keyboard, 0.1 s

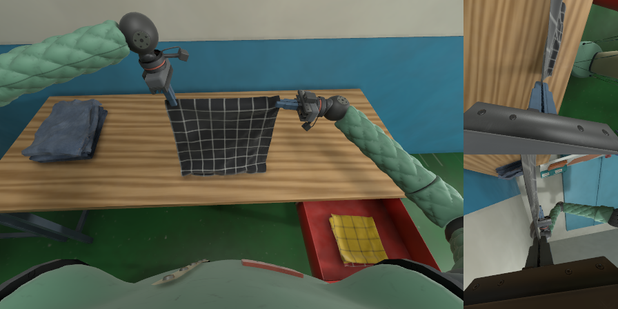R 161 445 527, -99 -13 -3, 3 0 -100, 2. L -194 427 517, 16 99 0, 2 0 -100, 2. Base. Head 0 54. Camera 1584, 0 82 58, 100 0 0

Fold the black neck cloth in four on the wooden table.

R> f6 w11 x2 L> f7 w11 x2
